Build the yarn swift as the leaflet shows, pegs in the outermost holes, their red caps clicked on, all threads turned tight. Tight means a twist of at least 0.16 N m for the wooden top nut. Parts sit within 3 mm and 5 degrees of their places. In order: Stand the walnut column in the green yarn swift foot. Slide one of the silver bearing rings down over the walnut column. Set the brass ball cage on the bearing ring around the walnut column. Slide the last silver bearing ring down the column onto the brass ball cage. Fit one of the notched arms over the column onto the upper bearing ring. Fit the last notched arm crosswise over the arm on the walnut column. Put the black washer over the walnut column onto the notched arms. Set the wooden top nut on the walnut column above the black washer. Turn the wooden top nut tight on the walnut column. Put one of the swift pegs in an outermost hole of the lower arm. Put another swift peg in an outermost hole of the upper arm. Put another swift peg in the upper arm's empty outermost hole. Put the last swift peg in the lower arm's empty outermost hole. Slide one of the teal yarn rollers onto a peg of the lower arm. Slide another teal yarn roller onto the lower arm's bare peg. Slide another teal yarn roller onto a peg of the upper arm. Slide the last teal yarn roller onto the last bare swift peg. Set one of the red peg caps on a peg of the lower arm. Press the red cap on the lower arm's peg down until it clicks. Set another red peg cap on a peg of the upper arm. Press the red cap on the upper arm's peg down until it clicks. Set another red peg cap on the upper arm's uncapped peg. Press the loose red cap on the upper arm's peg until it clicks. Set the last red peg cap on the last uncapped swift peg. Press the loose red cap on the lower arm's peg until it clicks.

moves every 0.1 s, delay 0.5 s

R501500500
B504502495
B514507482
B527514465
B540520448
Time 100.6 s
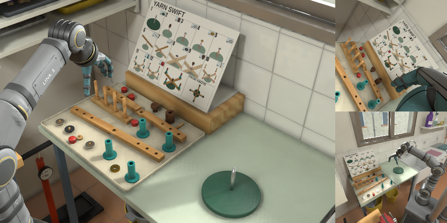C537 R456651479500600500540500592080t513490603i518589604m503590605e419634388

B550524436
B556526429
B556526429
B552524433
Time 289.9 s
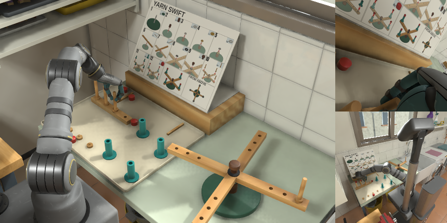C537 R452726568501600500600499501004t512530604i519548606m504545605e432653491

R502481499
R511475495t502507498
R524472490
R541472481
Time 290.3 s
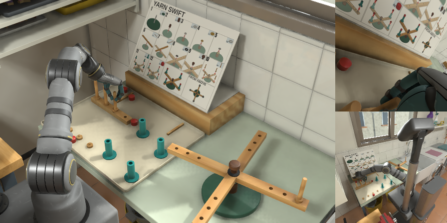C537 R452725568501600500600499501004t512529604i518548606m504544604e432653491

R554473474500499500500
R562476467
R565478462
R565481458500499500500t502509497i499492497
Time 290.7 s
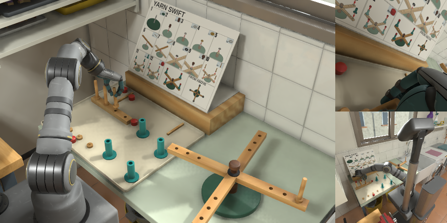C537 R454719567501600500600500501004t513529605i518548606m504544605e433650489

R564483455t502510497i499491497
R562484452m500499499
R560485450500499500500t502510497
R557486446i499490496
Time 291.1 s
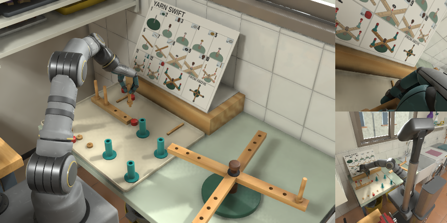C537 R472712559500600500600500502004t513529604i518548606m504544605e439641481

R555486444
R551487441500499499500
R549488439
R545489436
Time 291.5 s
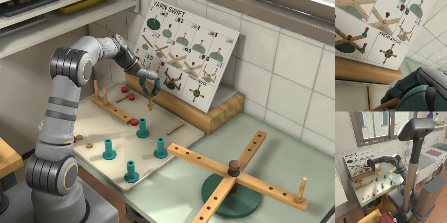C537 R491707545500600500600500503004t513529604i518548606m504544604e443634470

R543489433500499500500
R539489431
R536490430500499500500
R531491428500499500500
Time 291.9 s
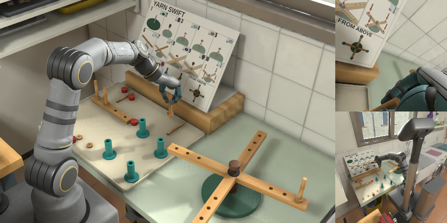C537 R507703528501600501600499504004t513529604i517548606m504544604e444628460

R527491427
R523492425500499500500
R520492424
R515493423500499500500
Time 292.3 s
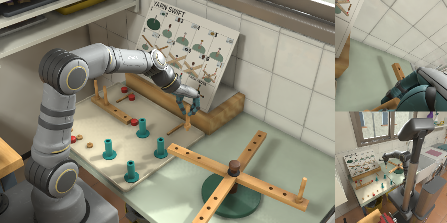C537 R520699507501600501600499505004t513529604i517548606m504544604e443625450

R511494423
R506495422500499500500
R502496422
R497498422500499500500t501510496m500500501
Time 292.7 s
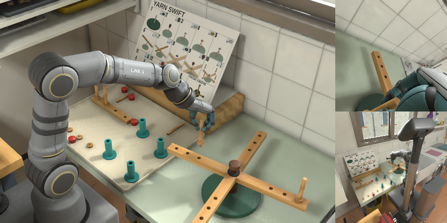C537 R527697485501600501600499506004t513529604i517548606m504544604e439623441

R493500422
R488504425500499500500
R485508430
R486513444
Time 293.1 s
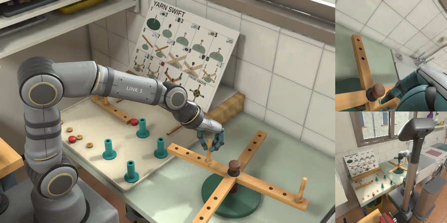C537 R530695461501600502600499507004t513529604i517548606m504544604e433622434

R488515459499499500500
R493512477
R497508489
Rt502507499i500492497m500500499
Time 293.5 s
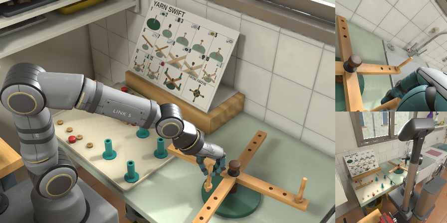C537 R527696437501600502600498508004t512529604i517548606m503544605e428622428

hold
hold
hold
hold
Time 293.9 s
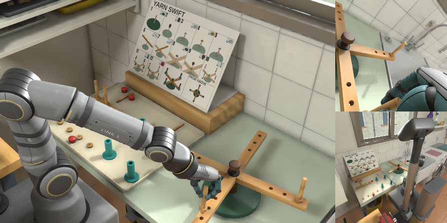C537 R524700427502600502600498509004t512529604i517548606m503544605e426623425

hold
hold
R500500501
hold
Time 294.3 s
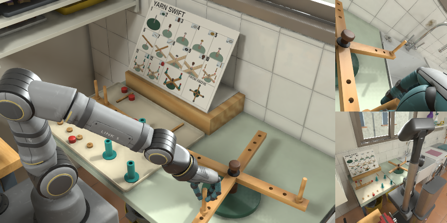C537 R524700427502600501600498509005t512529605i518547605m503545604e426622425

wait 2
R500503501501500502500
R499506502501500504500
R499508502
R500507502500500503500
R500507501
R501509500
R501512500
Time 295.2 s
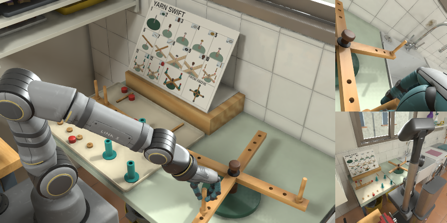C537 R524700427501600502600499509005t512529605i518547605m503545604e427622426

R501514500
R501512501
hold
hold
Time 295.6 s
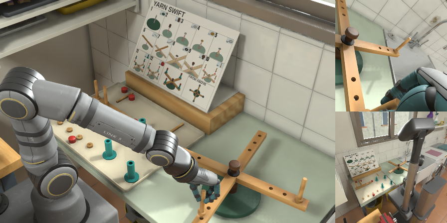C537 R523703427498600502600502509005t512529605i518547605m503545604e428622426

hold
R500500500
hold
hold
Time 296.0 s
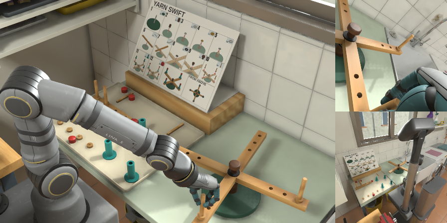C537 R524707427497600502600502509005t512529605i518547605m503545604e431622427

Rt502506498i500494498
Rt501502499i500498499
Rt500499500i500501500m500501500
Rt500499500i500501500m500502500
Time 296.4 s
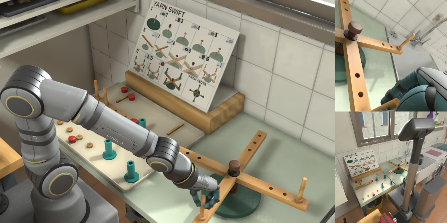C537 R523707427498600502600502508005t512529605i518547605m503545604e431622427

Rt500498500i500502500m500503500
Rt500497500i500502500m500503500
Rt500494500i500506500m500508500
Rt500493500i500509500m500511501
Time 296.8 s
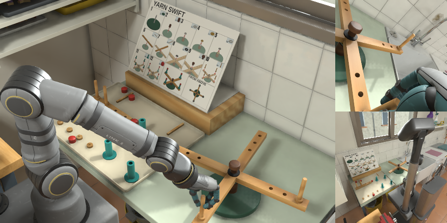C537 R523707427498600502600502508006t512528604i518548606m503545604e431622427

Rt501495500
hold
hold
Rm500501500
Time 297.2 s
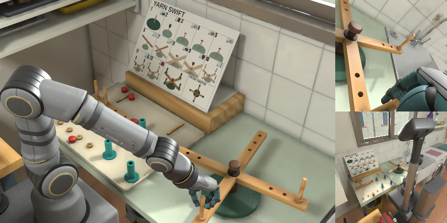C537 R523707427498600502600502508013t512525605i518551606m503549604e431622427

R501499500
R501492500
R501484500
R501471500
R502463504
R507466520
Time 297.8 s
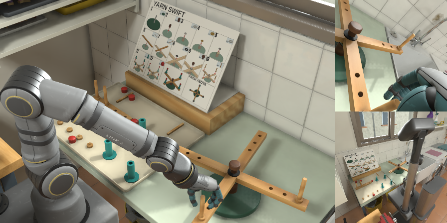C537 R523707427498600502600502508026t513520605i518559606m503558605e431622427

R514475540500499500500
R519487558500498499500
R520495570500497499500
R517500575500496498500
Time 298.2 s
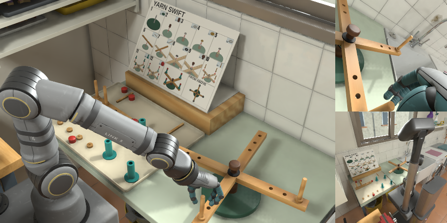C537 R524702427498600502600502509026t513520605i518559606m503558605e427622426

R512503578500495498500
R507505578501495498500
R503506578501495498500
R498506578501496497500
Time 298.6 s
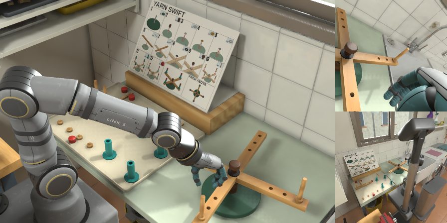C537 R527694438498600502600502510026t513520605i518559606m503558605e429622429

R494506578501496497500
R489506577501496497500
R485506577501495498500
R481507575501495498500
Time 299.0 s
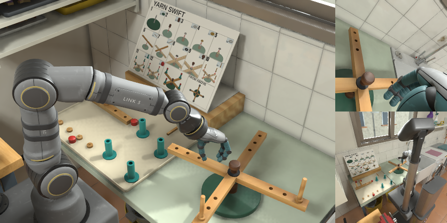C537 R531695462499600501599500514026t513520605i518559606m503558605e435622435

R477507574500495498500
R473507572500496498500
R470507571501496498500
R466507569501496498500
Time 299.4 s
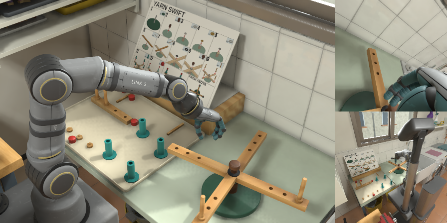C537 R529697486502600502598498519026t513520605i518559606m503558605e440623442

R463507567501496498500
R459508566501495498500
R456508563501495498500
R452508561501495498500
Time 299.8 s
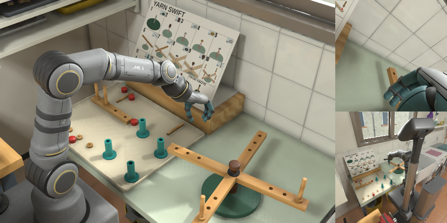C537 R522699508504600502597496523026t513520605i518559606m503558605e443625450

R449508558501496498500
R447508555501496498500
R445509553501496498500
R442509550501495498500
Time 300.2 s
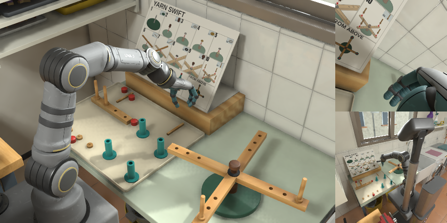C537 R511701529506600503596494528026t513520605i518559606m503558605e443627458

R440509548501495498500
R437509545501495498500
R436510542501496498500
R435510538501496498500
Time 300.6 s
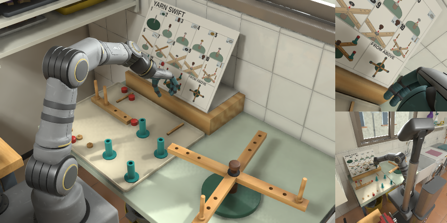C537 R495704547508600504594491532026t513520605i518559606m503558605e441631467

R433511535501496498500
R433512531500496498500
R436514527500496499500
R447514521
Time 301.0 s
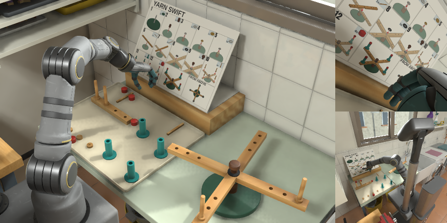C537 R476707562510599505592489537026t513520605i518559606m503558605e436636476

R460512515
R476508508
R488504504
hold
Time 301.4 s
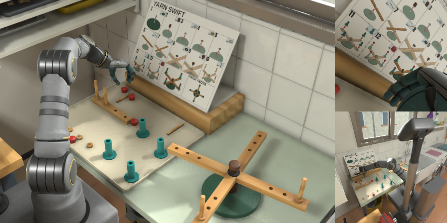C537 R456710573512599505591487540026t513520605i518559606m503558605e429643483

hold
hold
R499508500501500499500e502503503
R498517500
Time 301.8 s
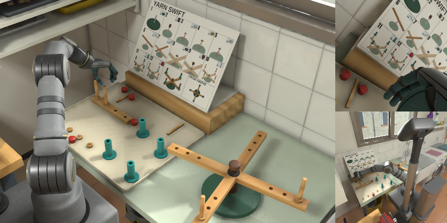C537 R443714578512599506590487542026t513520605i518559606m503558605e425648487

R498526500
R500530500t500503500i500496500m500497500
R500527499t500506500i500494500m500495500
R501522499i500494500m500495500
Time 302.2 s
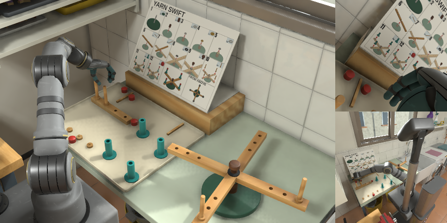C537 R442714578512599506590486542026t513520605i518559606m503558605e425648487

R501513499t500505500i500494500m500495500
R501507499t500505500i500494500m500495500
Rt500504500i500494500m500495500
Rt500505500i500493500m500495500
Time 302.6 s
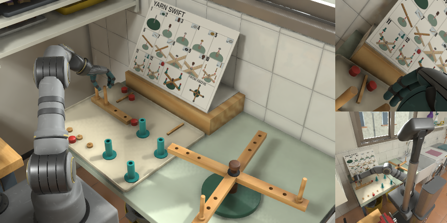C537 R442723578513599506590485542022t513522605i518556606m503556605e425651489

Rt500505500i500493500m500494500
Rt499500500m500496500
Rt500504498i499496498m500499499
Rt501509496i499495497m500498498
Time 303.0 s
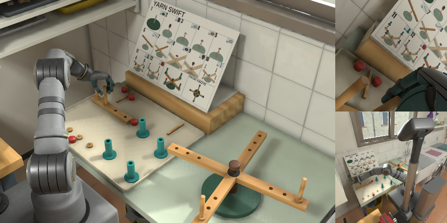C537 R442726578513599507590485542009t513528605i518549606m503550605e424652490

Rt501514495i499496497
Rt500508498i500502500
Ri500498499m501495498
Rm501494497
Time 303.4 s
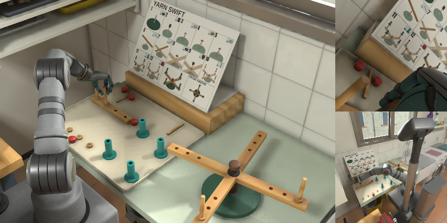C537 R442726578513599507590485542005t513527605i518543606m503547606e424652490

Rt499505499m501493497
R501499499
hold
hold
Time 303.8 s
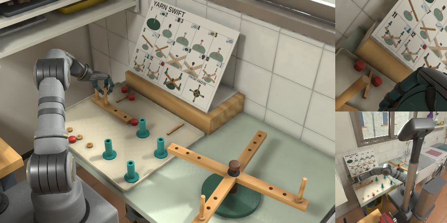C537 R442726578513599507590485542001t514532604i517542605m503549606e424652490

R501495499
R501491499
R501485499
R503481498
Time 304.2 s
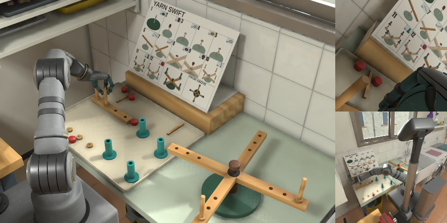C537 R442726578513599507590485542001t513531604i517540605m504548606e424652490

R512478494
R525477488
R541478479499500500500
R554479473t500508498i500497499
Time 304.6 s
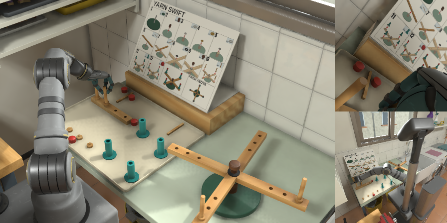C537 R442724578513599507590485542001t513531604i517540605m504548606e424651490

R562481468499499500500
R566483467499499500500t500509497i500496498
R567484466498499500500t499510497
R568485465t499510496i499495498m500493497
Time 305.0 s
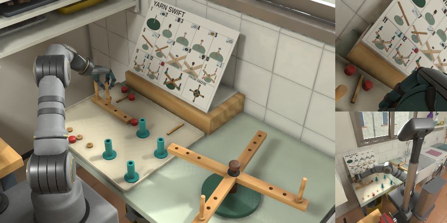C537 R447718575513599507590485542001t513531605i517540605m504548606e427646486

R568486465
R568486465499500500500
R568487465498500500500
R568487465
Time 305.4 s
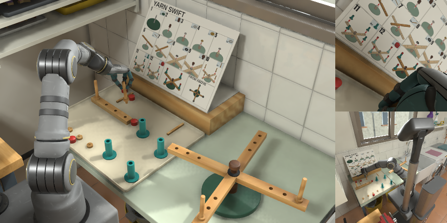C537 R466712566513599506589486543000t514532605i518540604m504548606e433637478

R568488465
R568488465499500500500
R568489465
R568489465499499500500
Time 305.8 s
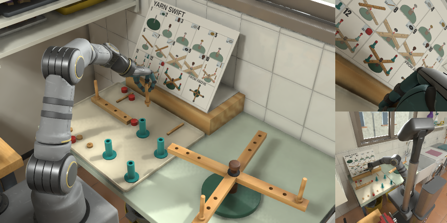C537 R487708555513599504589486543000t514532604i518540605m503548606e439633471

R569490465499499500500
R569490465
R569491465499500500500
R568491465499500500500
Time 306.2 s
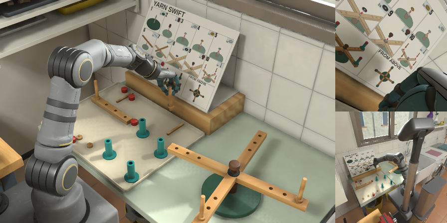C537 R508705545513599503589487544000t514532604i517540605m503548606e445631466

R568491465
R568492465499499500500
R569493465499499500500
R569494465499499500500
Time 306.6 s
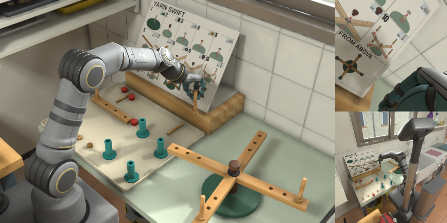C537 R529702534513599502589488544000t514532604i517540605m503548606e453632463

R567497466
R563499467499500500500t498509497m501492497
R552503472
R540504478
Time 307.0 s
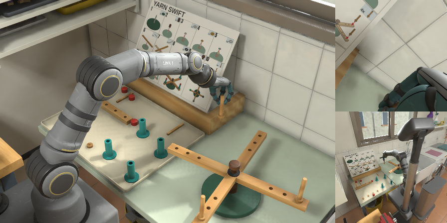C537 R549699524512599500589489545000t514532604i517540605m503548606e464637460

R524504487
hold
hold
hold
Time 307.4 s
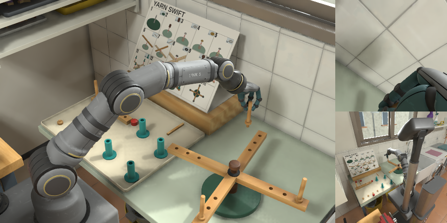C537 R569699514512599499589490545000t513531604i517540605m503548606e477647457

hold
hold
hold
hold
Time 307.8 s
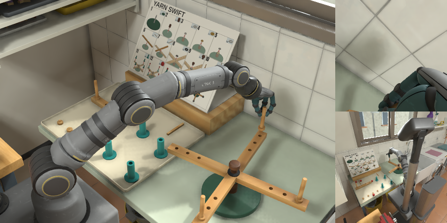C537 R575700511512599499589490545000t513531604i517539604m503548606e481651457

R499500501
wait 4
R501503499500499502500
R501507499501499503500
R501509498
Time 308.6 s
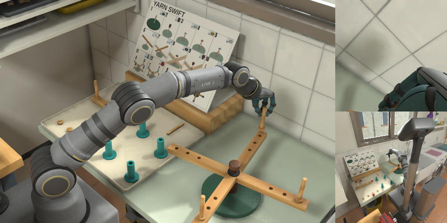C537 R575700511512599499589490545000t513531604i517539604m503548606e480651457

R501508499501500502500
R500507499
R500508500
R500511500
R500514500
R500512500
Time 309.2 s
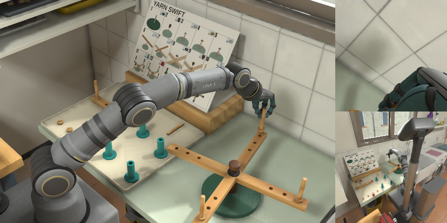C537 R575702511510600500588491546000t513531604i517539604m503548606e482652457

hold
hold
hold
hold
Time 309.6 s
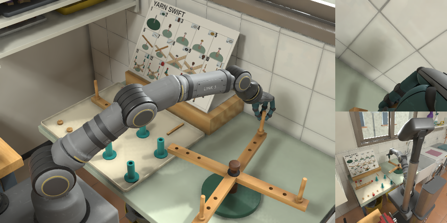C537 R575705511509600500589492546000t513531604i517539604m503548606e482653457

Rt498507498i500497499m500494497
Rt499502499i500499499m500498499
Rt500499500i500501500m500501500
Rt500499500i500502500m500502500
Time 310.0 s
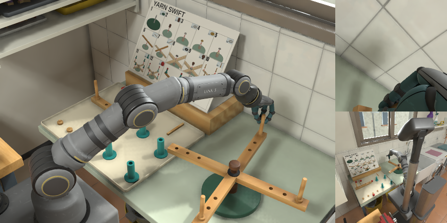C537 R575707511509600500589492546000t513531604i517539604m503548606e482653457

Rt500499500i500505501m500502500
Rt500499500i500506501m500502500
Rt500495500i500510501m500505500
Rt500490500i500518501m500509499
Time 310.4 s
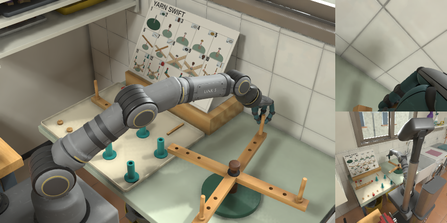C537 R575707511509600500589492546001t513529605i517538604m503548606e482653457

Rt500492499i501517500
Rt500496500
Rt500499500
Ri500502500
